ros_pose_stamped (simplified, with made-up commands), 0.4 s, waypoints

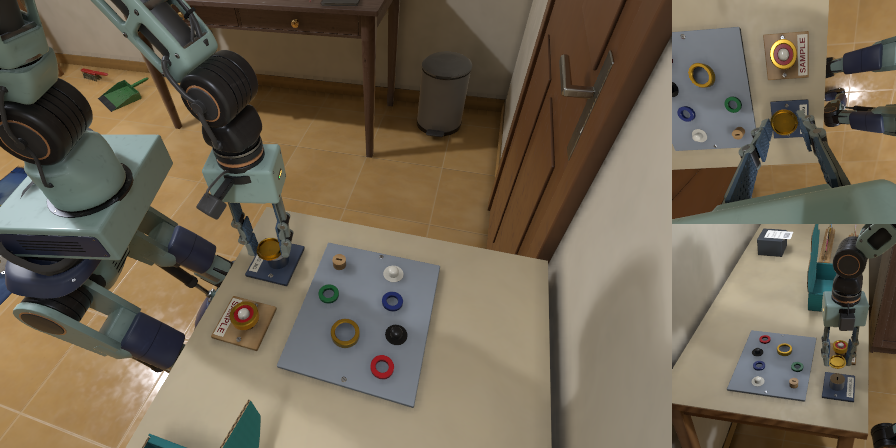R 375 -89 81, 1 0 -100, -100 2 -1, 44. Camera 563 -501 600, -11 66 -74, 99 9 -7
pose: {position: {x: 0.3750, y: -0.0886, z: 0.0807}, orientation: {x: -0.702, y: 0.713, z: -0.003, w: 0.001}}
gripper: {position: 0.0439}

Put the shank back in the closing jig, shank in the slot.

pose: {position: {x: 0.3748, y: -0.0744, z: 0.0726}, orientation: {x: -0.703, y: 0.711, z: -0.003, w: 0.000}}
gripper: {position: 0.0392}
